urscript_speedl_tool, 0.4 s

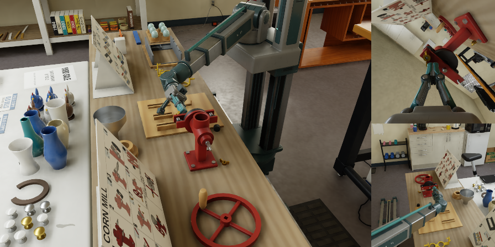R -17 639 987, 24 0 -97, 69 70 17, 0. Base. Camera 771, 0 58 82, 100 1 0

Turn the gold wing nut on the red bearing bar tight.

speedl(in_tool([0.050, -0.061, 0.000, 0.00, -0.01, -0.29]), a=5)
rq_move(255)
set_base([0.000, 0.000, 0.000])
